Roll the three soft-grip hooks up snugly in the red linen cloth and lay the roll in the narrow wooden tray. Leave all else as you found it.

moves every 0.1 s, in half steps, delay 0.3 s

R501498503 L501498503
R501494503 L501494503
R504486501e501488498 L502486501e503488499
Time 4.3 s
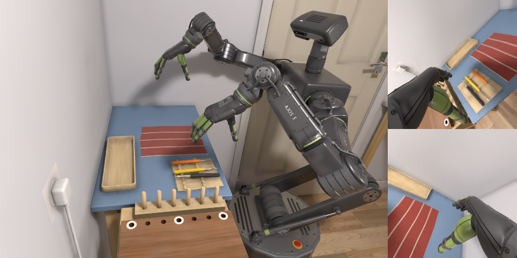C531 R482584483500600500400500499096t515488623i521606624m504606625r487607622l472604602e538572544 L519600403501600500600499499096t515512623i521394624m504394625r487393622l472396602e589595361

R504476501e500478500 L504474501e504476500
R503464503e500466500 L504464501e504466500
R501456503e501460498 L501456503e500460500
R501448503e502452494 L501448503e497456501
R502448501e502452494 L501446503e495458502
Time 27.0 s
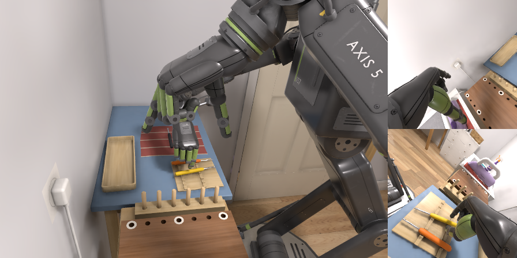C531 R501630410500600500531500405011t515528624i515566625m506544574r490541565l479539559e531580496 L497550327501600500600499498072t515512623i515394624m506457575r490460566l478461560e567545285

R503524501
R504514503
hold
R501498502
hold
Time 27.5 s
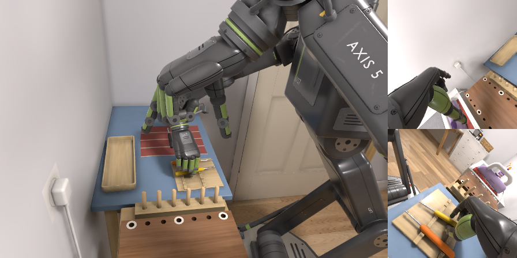C531 R502637409500600500543500410011t515528624i515566625m506544574r490541565l479539559e531583491 L497550327501600500600499498072t515512623i515394624m506457575r490460566l478461560e567545285

Rt500505500i500495500
hold
Ri500495500
Rt500504500i500495500
Rt500504500i501495500
Rt500504500i500498500
Rt501502499i501496498
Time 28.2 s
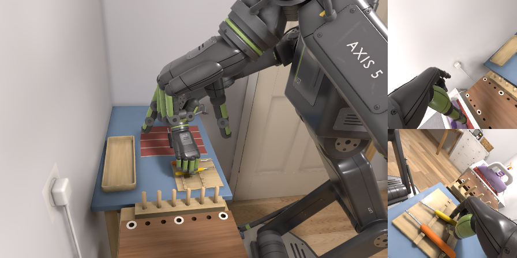C531 R502638409500600500543500410005t515533624i515561626m506544574r490541565l479539559e531583491 L497550327501600500600499498072t515512623i515394624m506457575r490460566l478461560e567545285

Rt501505498i501492497m500500497r500500498l500500498
R501496502r500500497
R501488502t500507498i501494499m500500497l501500497
R502476504m500500497r500500497
R499460507500504500500m500500497r500500497l501501498
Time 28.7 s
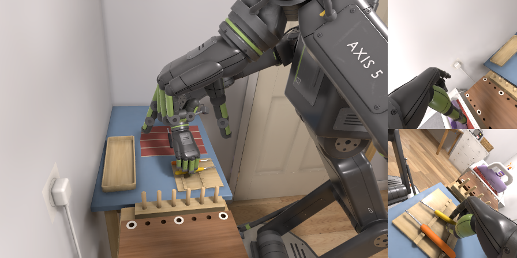C531 R502637409500600500543500410002t515534624i516558625m506544573r490541565l479539559e531583491 L497550327501600500600499498072t515512623i515394624m506457575r490460566l478461560e567545285

R496452513500510500500m500500497l500500498e493476522
R490464525500520500500t501507498m500500497r500501497l500500498
R484484539500530500500
R482496545500536500500
R482498545498538501500m500500498r500501499l500501499
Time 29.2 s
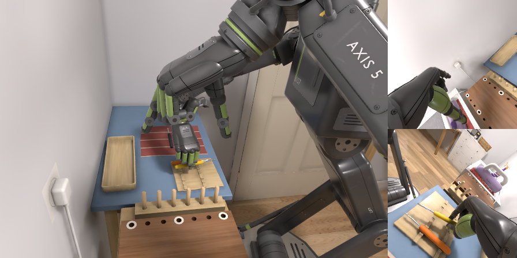C531 R502630410500600500540500408001t515535624i516557626m506544568r490541561l479540555e530580494 L497550327501600500600499498072t515512623i515394624m506457575r490460566l478461560e567545285

R482498543498538501500
R481498541500536500500 L503498501
R482498540500536500500
R484498539500536500500
R484498539500536500500
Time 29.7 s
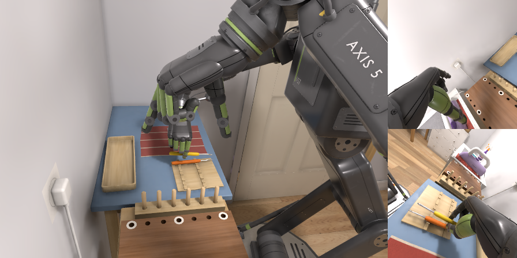C531 R496628421500600500508500400001t515535624i516557626m506544565r490542558l478540553e535579506 L497550327501600500600499498072t515512623i515394624m506457575r490460566l478461560e567545285

R483498538501536502500
R483498538501538502500
R484498539500538500500
R484498539500536500500
R484498539500536500500e518492522
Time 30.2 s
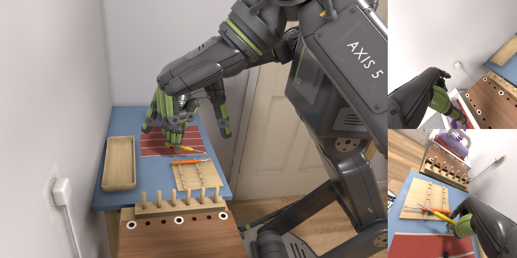C531 R491628431500600500474500403001t515535624i516557626m506544565r490542558l478541553e541578515 L497550327501600500600499498072t515512623i515394624m506457575r490460566l478461560e567545285

R483498538499536503500e516494519
R483498538501538502500e515498517
R485498537500536500500
R484498539500536500500t502507498
R484498539500538500500
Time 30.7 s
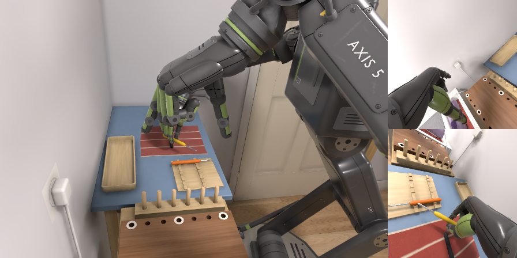C531 R486628443500600500440500420001t515535624i516557626m506544565r490542558l478541553e547577522 L497550327501600500600499498072t515512623i515394624m506457575r490460566l478461560e568545285

R482498540500538500500
R482500540500536500500
R482498540501536502500
R482498540501536502500
R482500543500536500500
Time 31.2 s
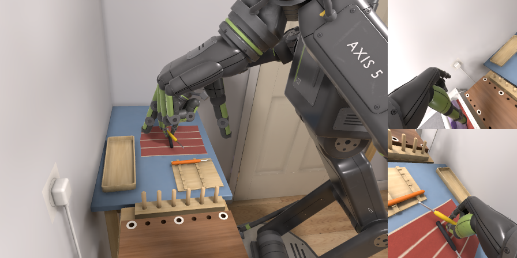C531 R481628452500600500418500443001t515535624i516557626m506544565r490542558l478541553e551578525 L497550327501600500600499498072t515512623i515394624m506457575r490460566l478461560e567545285

R482508543500536500500
R484520539500532500500
R490536525500520500500
R497548511
R501542502
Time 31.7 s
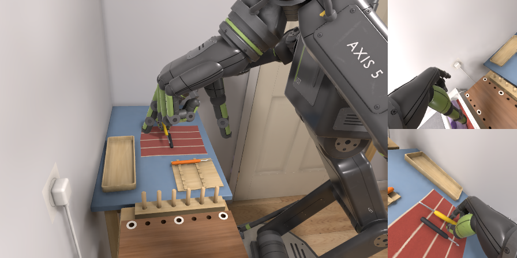C531 R476629463500600500403500474001t515535624i516557626m506544565r490542558l478541553e553579526 L497550327501600500600499498072t515512623i515394624m506457575r490460566l478461560e567545285

R502526499501500502500
R503512501
hold
R503498501
hold
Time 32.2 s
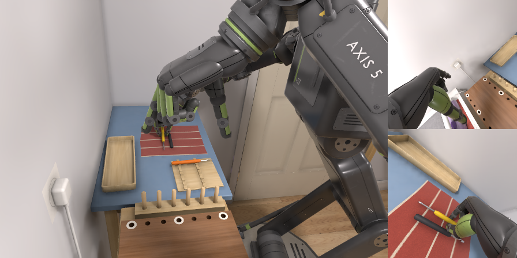C531 R474640466500600500401500483001t516535624i516557626m506544565r490542558l478541553e555583524 L497550327501600500600499498072t515512623i515394624m506457575r490460566l478461560e567545285

Rt501505499i500496499
R500498500t500502500i500499500
R498496501t500499500i500501500
R498484501t500497500i500503500
R500470500t500495500i499505500
R504452498500498500500t500493500i499508500m500499503r500500502l500500502e491476509
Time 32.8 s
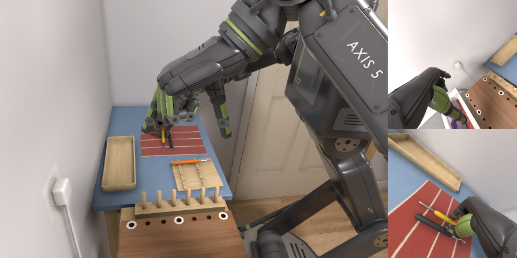C531 R474640466500600500401500483002t515534624i516557626m506544565r490542558l478541553e555584523 L497550327501600500600499498072t515512623i515394624m506457575r490460566l478461560e567545285

R506444495500492500500t500496500i499506500m500498504r500500504l500500503
R512456480500480500500t500499500m500500507l500500503
R520478469499470498500r500500503l500500503
R523492466499464498500
R521498467500464500500i500499500m500500502r500500502
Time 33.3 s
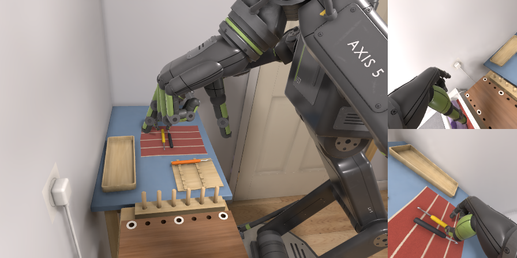C531 R474630465499600500402500479011t515528624i515565626m506543568r490542561l478541555e553579525 L497550327501600500600499498072t515512623i515394624m506457575r490460566l478461560e568544285

R521498467500464500500m500500502l500500501
R520498465500462500500
R519498468498462501500r500499501l501499501
R520498469498464501500
R520498469500464500500r500499501
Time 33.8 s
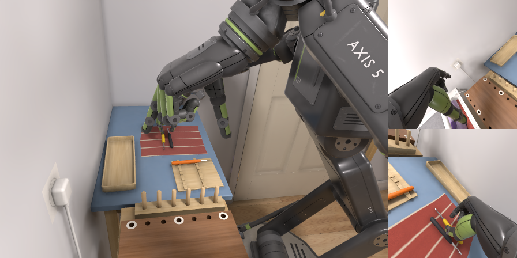C531 R480628456500600501415500448011t515528624i515566626m506543574r490542564l478541558e552577526 L497550327501600500600499498072t515512623i515394624m506457575r490460566l478461560e568545285

R520498469499464498500r500499501l500499501
R519500468499464498500
R519498468500464500500
R520498469500464500500
R520498469500462500500
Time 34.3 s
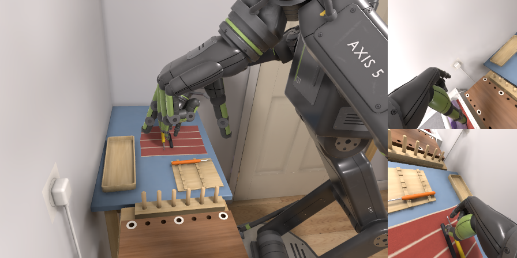C531 R486628446500600500440500420011t515528624i515565626m506544574r490540566l478539560e548576523 L497550327501600500600499498072t515512623i515394624m506457575r490460566l478461560e568545285

R520498469500462500500
R520498469500464500500
R520498469500464500500
R522498469499464498500
R522498469499464498500e476498474
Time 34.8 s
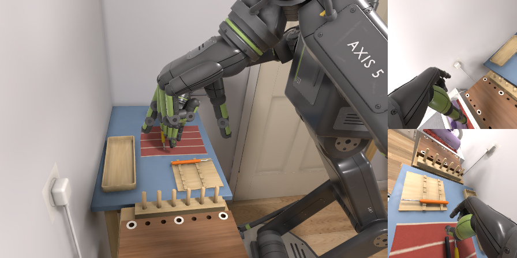C531 R491628437500600500471500404011t515528624i515565626m506544574r490540566l478539560e543577519 L497550327501600500600499498072t515512623i515394624m506457575r490460566l478461560e568544285

R521498467500464500500
R521498467500464500500
R521500467500464500500
R519502470498468501500
R515504477498476501500
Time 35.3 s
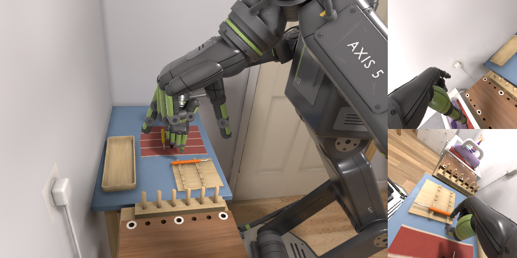C531 R495628429500600500502500400011t515528624i515565626m506544574r490540566l478539560e538577513 L497550327501600500600499498072t515512623i515394624m506457575r490460566l478461560e568545285

R510502488500488500500
hold
hold
R502500504500500500500
hold
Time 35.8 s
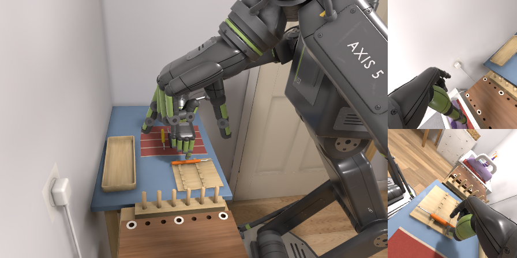C531 R499629422500600500524500403011t515528624i515565626m506544574r490540566l478539560e534578506 L497550327501600500600499498072t515512623i515394624m506457575r490460566l478461560e568545285

R501502502
R500518500
R502538499
R503540501
R501530502
R501514502
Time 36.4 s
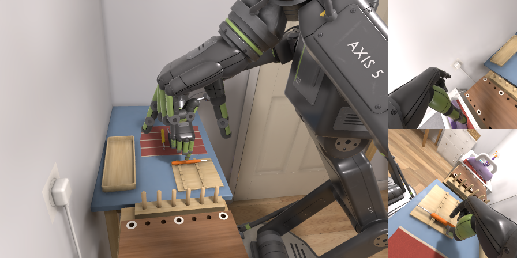C531 R499631422500600500524500403011t515528624i515565626m506544574r490540566l478539560e535579505 L497550327501600500600499498072t515512623i515394624m506457575r490460566l478461560e568545285

hold
hold
Rt500505500i501493500
hold
Rt500505500i501493500
Rt500505500i501493500
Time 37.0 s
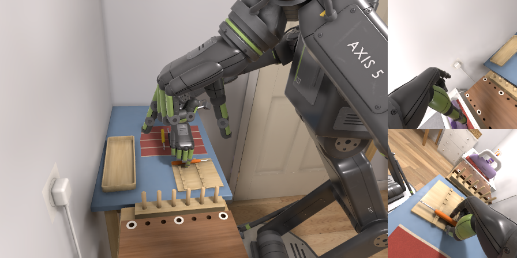C531 R499638422500600500524500403011t515528624i515565626m506544574r490540566l478539560e536582504 L497550327501600500600499498072t515512623i515394624m506457575r490460566l478461560e568545285

Ri500497499
Rt500503499i500494498
Rt500506498i501492497m500500497r500500497l501501498
hold
R503496501t500508498i501492498m500500497r500500497l501500497
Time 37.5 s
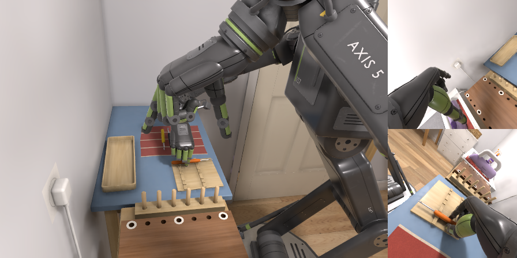C531 R499638422500600500523500403002t515533625i516558627m506544574r490540566l478539560e536582504 L497550327501600500600499498072t515512623i515394624m506457575r490460566l478461560e568545285

R503488501m500500497r500500497l500500498
R501476502t501508498m500500497l500500498
R497460508500504500500t501507498m500500497r500500497l500500498
R494452514500512500500
R484464526500522500500i501492497m500500497r500501498l500501498
